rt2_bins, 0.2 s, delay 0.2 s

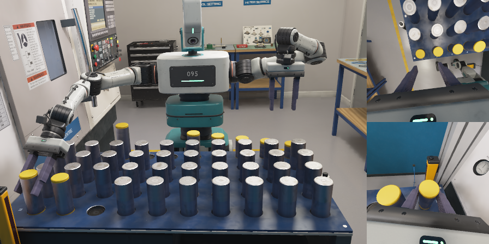R 801 -458 79, 74 -19 -65, -25 -97 0, 50. L 386 349 192, 0 0 -100, 0 -100 0, 70. Camera 1624 85 579, -94 -9 -34, -8 100 -4

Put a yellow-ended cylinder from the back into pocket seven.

0 125 130 161 128 128 128 184 128 128 128 128 128 128 116
